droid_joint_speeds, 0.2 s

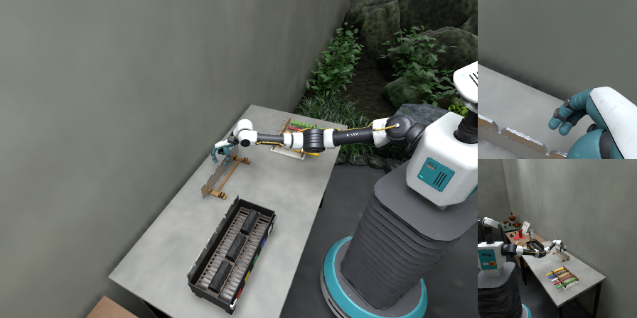R joints 47 49 47 32 -58 35, 540 -709 91, 30 18 -94, 52 -86 0, 39, tips 15 20 124, 24 73 125, 6 75 125, -10 41 67, -21 39 60. Torso joints 293. Base. Camera 925 181 1030, -35 -63 -69, -84 53 -6

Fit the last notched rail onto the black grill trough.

[-0.02, -0.07, -0.19, -0.01, 0.20, -0.07, 0.72, 0.000, 0.009, 0.000, 0.000, 0.000, 0.000, 0.000, -0.018, 0.000, 0.000, 0.000, 0.000, 0.000, 0.000, 0.000, 0.000, 0.000, 0.000, 0.00]
